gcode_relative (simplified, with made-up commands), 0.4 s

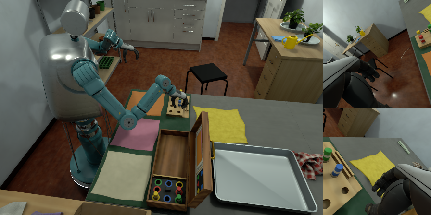R 545 -325 119, -1 0 -100, 95 -33 -1, 28, tips 15 25 124, 21 68 125, 4 68 125. L 426 173 227, 9 0 -100, -100 4 -9, 70, tips 15 -4 125, 21 -89 126, 4 -89 125. Base. Camera 32 -1121 927, 34 68 -66, 90 -44 0

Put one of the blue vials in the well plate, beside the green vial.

T1 G91 G1 X49.9 Y68.9 Z-12.5 A0.1 B-0.4 C-0.1 S28.3
T2 G91 G1 X0.0 Y0.0 Z0.0 A0.0 B0.0 C0.0 S70.0
